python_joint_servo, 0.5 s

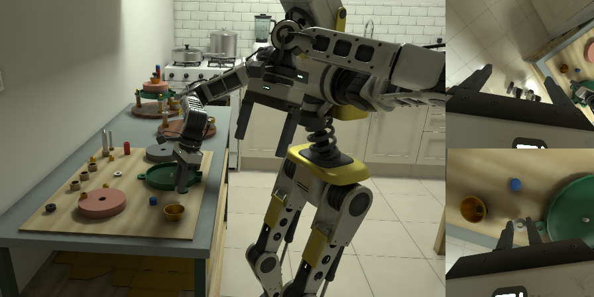R joints 60 28 -78 105 -130 89 72, 445 -75 55, 26 0 -96, 1 -100 0, 26. L joints 130 67 -107 123 97 -91 -114, 396 280 311, 30 6 -95, 21 -98 0, 110. Torso joints 445. Base. Camera 776 880 575, -41 -83 -37, -90 44 2
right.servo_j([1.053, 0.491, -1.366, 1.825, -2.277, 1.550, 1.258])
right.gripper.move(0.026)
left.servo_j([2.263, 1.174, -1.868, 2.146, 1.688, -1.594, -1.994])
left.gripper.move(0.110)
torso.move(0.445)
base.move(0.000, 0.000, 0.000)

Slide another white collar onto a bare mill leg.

right.servo_j([1.043, 0.789, -1.248, 2.082, -2.183, 1.645, 1.394])
right.gripper.move(0.000)
